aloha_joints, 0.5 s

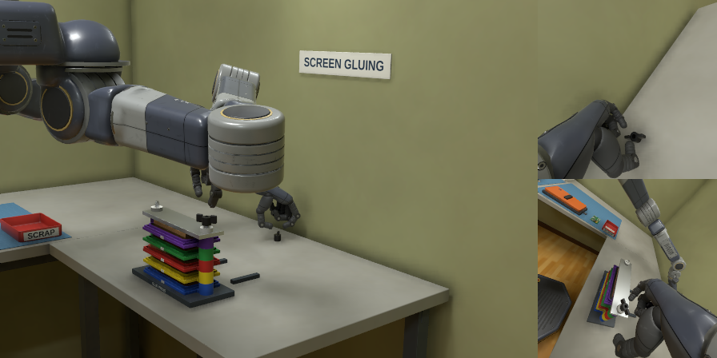R joints 71 85 -82 125 105 -65 -24, 336 -137 217, 0 0 -100, 26 97 0, 43, tips 15 8 119, 15 87 120, 6 44 74, -10 40 66, -22 40 59. L joints 13 71 -85 30 82 -39 -11, 725 131 27, 0 0 -100, -92 40 0, 14, tips 17 -27 107, 17 -67 108, 7 -43 74, -10 -40 66, -21 -40 59. Torso joints 583. Base. Camera -307 -1133 500, 61 77 -20, 79 -62 2
[0.236, 1.237, -1.476, 0.516, 1.439, -0.683, -0.184, 0.14, 0.017, -0.027, 0.107, 0.017, -0.067, 0.108, 0.007, -0.043, 0.074, -0.010, -0.040, 0.066, -0.021, -0.040, 0.059, 1.246, 1.485, -1.426, 2.181, 1.832, -1.137, -0.415, 0.44, 0.015, 0.008, 0.119, 0.015, 0.087, 0.120, 0.006, 0.044, 0.074, -0.010, 0.040, 0.066, -0.022, 0.040, 0.059, 0.583, 0.000, 0.000, 0.000]

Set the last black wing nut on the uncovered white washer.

[0.224, 1.223, -1.519, 0.519, 1.362, -0.645, -0.014, 0.14, 0.017, -0.027, 0.107, 0.017, -0.067, 0.108, 0.007, -0.043, 0.074, -0.010, -0.040, 0.066, -0.021, -0.040, 0.059, 1.246, 1.485, -1.426, 2.180, 1.831, -1.137, -0.415, 0.45, 0.015, 0.008, 0.119, 0.015, 0.087, 0.119, 0.006, 0.043, 0.074, -0.010, 0.040, 0.066, -0.022, 0.040, 0.059, 0.583, 0.000, 0.000, 0.000]
